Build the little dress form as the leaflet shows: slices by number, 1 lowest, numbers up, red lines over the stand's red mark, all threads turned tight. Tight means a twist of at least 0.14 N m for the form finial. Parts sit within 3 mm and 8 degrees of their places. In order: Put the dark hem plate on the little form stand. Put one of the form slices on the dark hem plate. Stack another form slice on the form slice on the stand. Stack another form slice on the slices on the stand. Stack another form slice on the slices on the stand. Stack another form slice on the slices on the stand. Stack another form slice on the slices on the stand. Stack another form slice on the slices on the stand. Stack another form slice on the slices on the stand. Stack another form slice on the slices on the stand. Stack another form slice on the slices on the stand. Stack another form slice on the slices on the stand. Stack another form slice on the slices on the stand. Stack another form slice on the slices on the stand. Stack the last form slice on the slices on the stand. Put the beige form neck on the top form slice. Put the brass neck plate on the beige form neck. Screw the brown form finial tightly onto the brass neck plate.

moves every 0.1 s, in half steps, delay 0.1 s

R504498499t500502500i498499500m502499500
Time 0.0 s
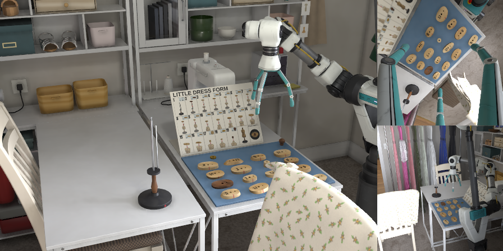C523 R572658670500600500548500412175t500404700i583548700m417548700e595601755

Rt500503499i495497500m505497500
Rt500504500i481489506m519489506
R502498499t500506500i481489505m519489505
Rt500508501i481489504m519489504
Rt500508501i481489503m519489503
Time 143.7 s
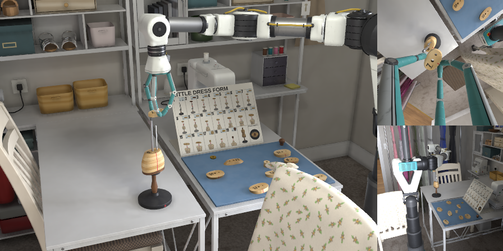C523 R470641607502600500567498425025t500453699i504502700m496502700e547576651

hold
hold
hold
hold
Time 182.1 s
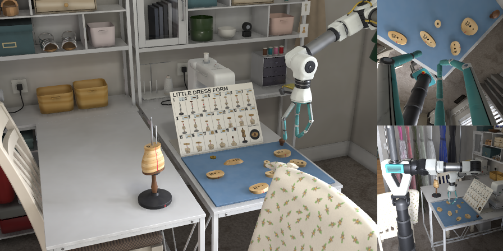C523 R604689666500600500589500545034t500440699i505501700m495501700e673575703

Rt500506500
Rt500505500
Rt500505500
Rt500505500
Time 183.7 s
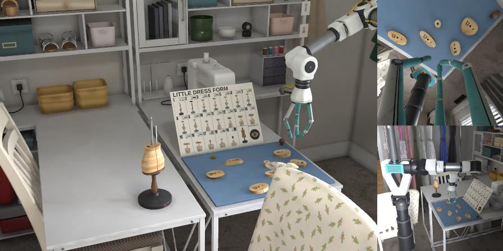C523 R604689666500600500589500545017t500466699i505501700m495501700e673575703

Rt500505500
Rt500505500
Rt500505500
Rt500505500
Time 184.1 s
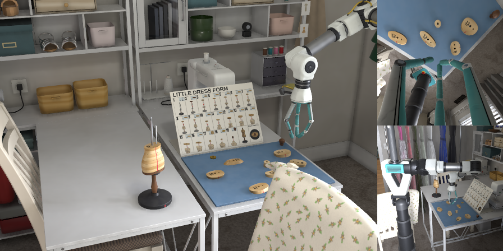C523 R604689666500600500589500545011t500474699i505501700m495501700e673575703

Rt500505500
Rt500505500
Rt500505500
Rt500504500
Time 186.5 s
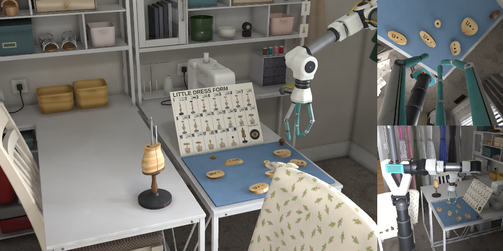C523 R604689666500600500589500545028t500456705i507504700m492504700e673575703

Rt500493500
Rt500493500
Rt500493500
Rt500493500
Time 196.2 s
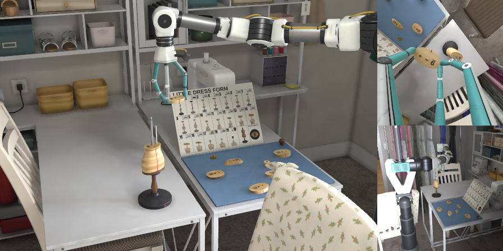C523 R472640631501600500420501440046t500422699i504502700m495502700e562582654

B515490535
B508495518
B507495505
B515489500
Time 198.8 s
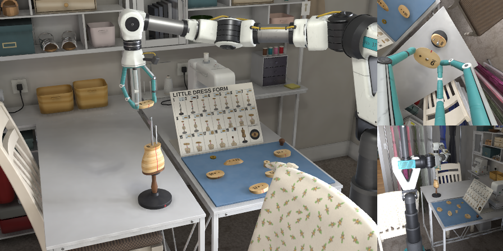C523 R449640620500600500426500433046t500422699i504502700m495502700e533582650

R541518445
R534522454502500503500m513493494
R525526469i487493494
R513524484
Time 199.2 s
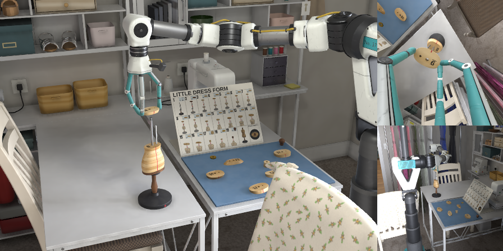C523 R454643613498600501426500433045t500422700i504502700m496502700e534586652

R507520493
R505516497
R505516497
R503518498
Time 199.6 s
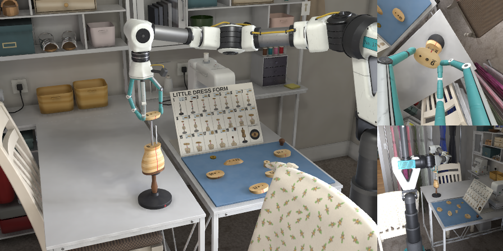C523 R455647611498600501426499433045t500422700i504502700m496502700e535588652

R504516499
R504510499
R503504498
hold
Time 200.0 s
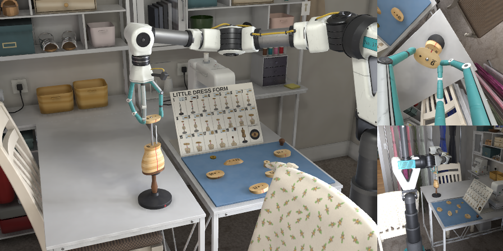C523 R455650611498600501426500433045t500422700i504502700m496502700e535590653

hold
hold
R504512499
R504528499
R504538499
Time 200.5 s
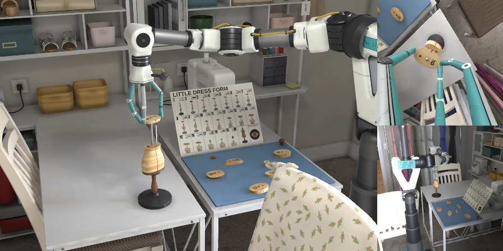C523 R455650611498600501426499433045t500422700i504502700m496502700e535590653

R503544498
R503554498
R503568498
R504578499
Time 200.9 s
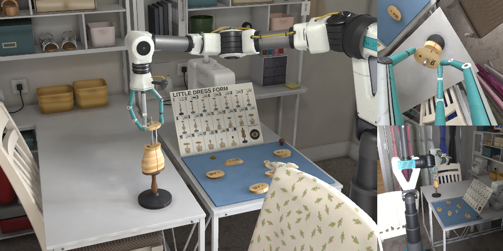C523 R455658611498600501426500433045t500422700i504502700m496502700e536593653

R504580499
R504566499
R504546499
R503524498
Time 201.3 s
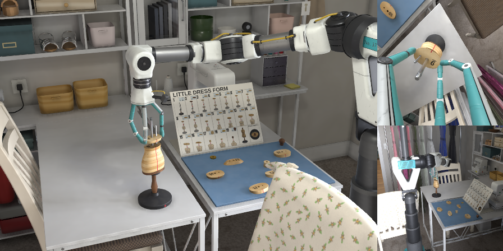C523 R455670611498600501426500433045t500423700i504502700m496502700e536598652

hold
hold
hold
hold
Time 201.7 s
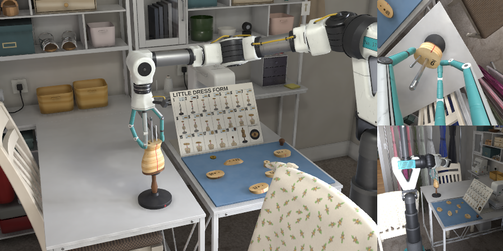C523 R455674611498600501426500433045t500422700i504502700m496502700e537599651

Rt500500501i502502500m497502500
Rt500502502
Rt500502502i502502500
Rt500499501i502501500
Rt500495499m499499499
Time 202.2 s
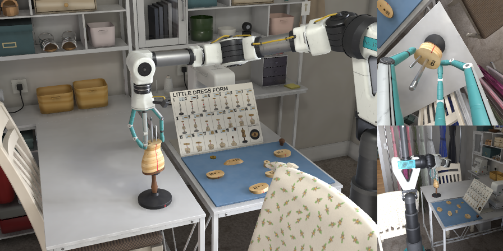C523 R455674611498600501426500433049t500422701i506503700m493505700e537599651

Rt500492498
hold
Rm500500501
Rt500498500m501500500
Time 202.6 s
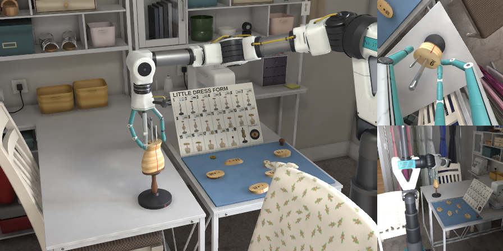C523 R455674611498600501426499433056t500414700i507504700m492504699e537599651

Rm501500500
Rt500498500
Rt500498500
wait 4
R503496501
hold
hold
R503478498
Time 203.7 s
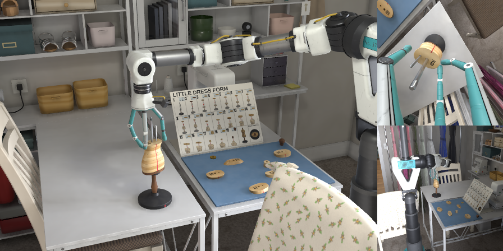C523 R455674611498600501426500433058t500411700i507504700m492504699e537599652

R502454496
R502414496
R502386499
R502378499502500499500
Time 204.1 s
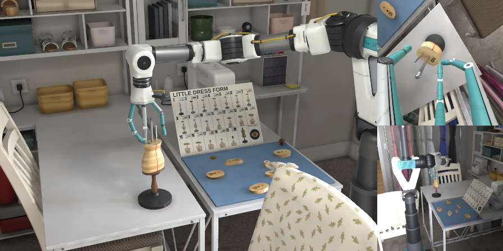C523 R455666611498600501426499433058t500411700i507504700m493504699e536597652

R503386498502498499500
R505406497502490499500
R508422502500478500500
R526432514500460500500
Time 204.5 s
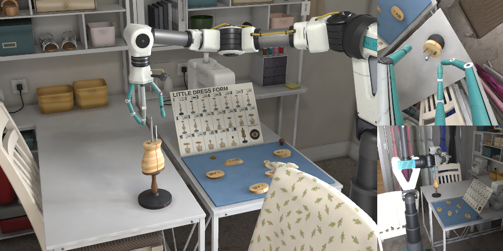C523 R455651611498600502427500432058t500411700i507504700m493504699e535590652

R548436531500442500500
R581450555500424500500
R611470576499412498500
R633500590501402497500
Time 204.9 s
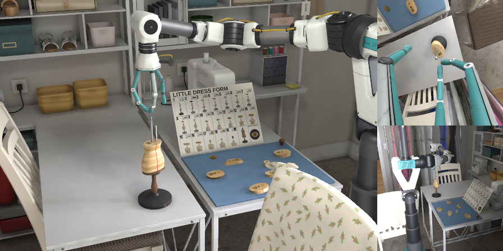C523 R463640616497600501453500412058t500411700i507504700m493504699e538586659

R641524597501396497500
R639554593501392497500
R630580587501390497500
R619604577501392497500
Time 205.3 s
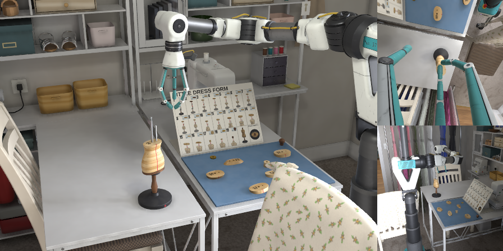C523 R484645632497600500509500400058t500411700i507504700m492504699e554587682

R608622571501394497500
R599632564501396497500
R594638560501398497500
R591640560501398497500
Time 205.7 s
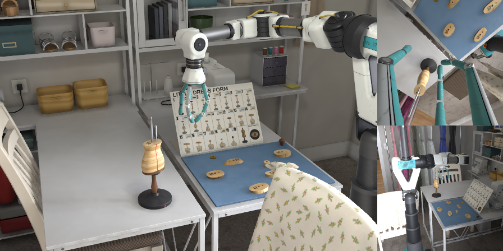C523 R499662642498600500557501418058t500411700i507504700m493504699e571584696

R591642560499400498500
R591642560500400500500
R591644560500400500500
R589642559500398500500
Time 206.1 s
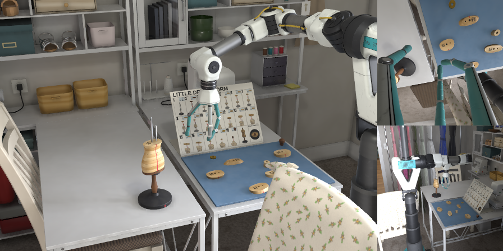C523 R515688653500600499594500467058t500411700i507504700m493504699e581580701

R586642556500400500500
R572632549501408502500
R557618537501420502500
R539592523501438502500
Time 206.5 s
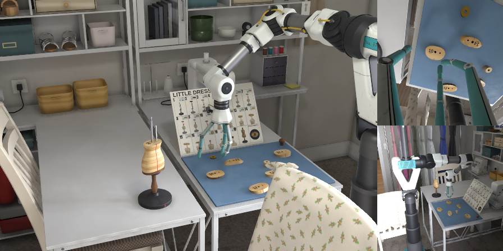C523 R527711662500600500598500520058t500411700i507504700m493504699e584581703

R522566512500456500500
R511538502
hold
hold
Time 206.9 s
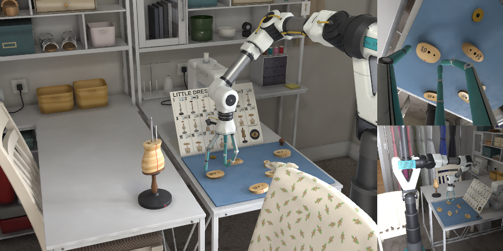C523 R531721664500600500591500542058t500411700i507504700m493504699e582585702

R503498498
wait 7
R501510497
R499522498501498502500
R499534498
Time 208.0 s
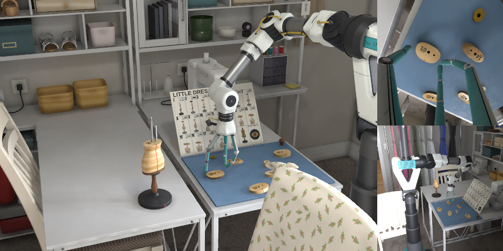C523 R531722664500600500590500543058t500411700i507504700m493504699e582586701

R499538498
R502534499
R503526498
hold
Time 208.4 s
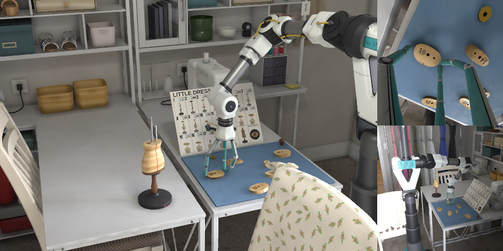C523 R530728664500600500590500544058t500411700i507504700m493504699e581590700

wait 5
R501498497
hold
hold
Ri500500499
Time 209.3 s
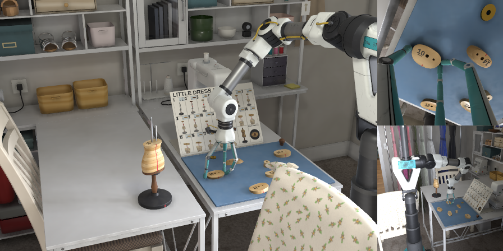C523 R530730664500600500590500544058t500411700i507504700m493504699e580592699

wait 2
Rt500505500i497498501m504498500
hold
Rt500504500i496498500m504498500
Rt500501500i496498500
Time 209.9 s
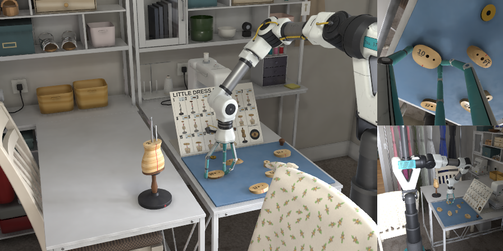C523 R530730664500600500590500544052t500415700i506503700m495503700e580592699

Rt500504501i494496497m506497497
Rt500508501i490494495m510495495
hold
Ri490495496m509495496
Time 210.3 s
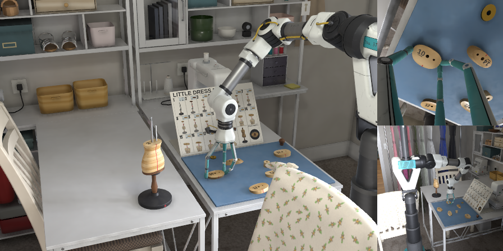C523 R530730664500600500590500544050t500417699i505502700m496502699e580592699

Rt500507502
hold
R503488498
R503470498500502500500
R499442496500500500500
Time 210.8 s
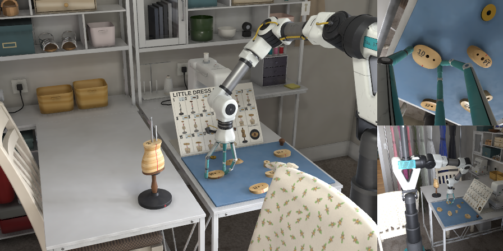C523 R530730664500600500590500544050t500416700i505502700m496502699e580591699

R495410492500496500500
R484382482500494500500
R471360471500490500500
R458346461500490500500
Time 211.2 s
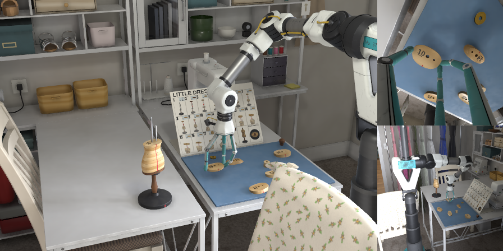C523 R529719664500600500589500545049t500416700i505502700m496502699e583585702

R452342455499488498500
R448340453499490498500
R448338453499488498500
R448338453500488500500
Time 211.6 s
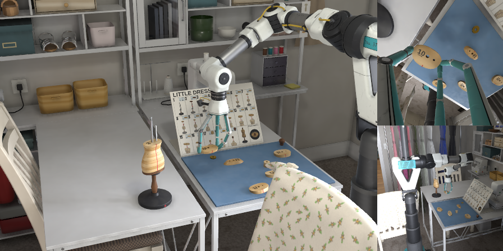C523 R521694657500600500587500550049t500417700i505502700m496502699e585578703

R448338453502488499500
R444340451502488499500
R438344445502490499500
R427358435500488500500e427532461
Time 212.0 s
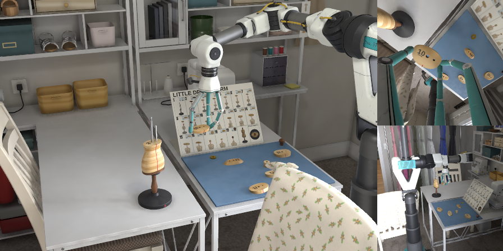C523 R514672651500600500584500555049t500417700i505502700m496502699e582577702

R413374425500488500500e406536444
R397396412500486500500
R386422402502488499500
R383448397502488499500
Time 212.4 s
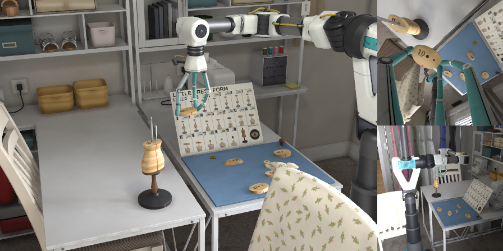C523 R499648639500600499579500561049t500417700i505502700m496502699e569583694

R387472399501490502500
R403486413501490502500
R426494434
R454496458
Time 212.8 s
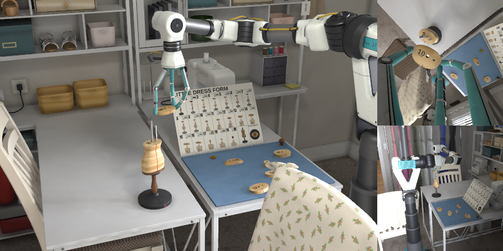C523 R480642623501600499575500566049t500416700i505502700m496502699e549588676

R479498478
hold
R501498497499498503500
hold
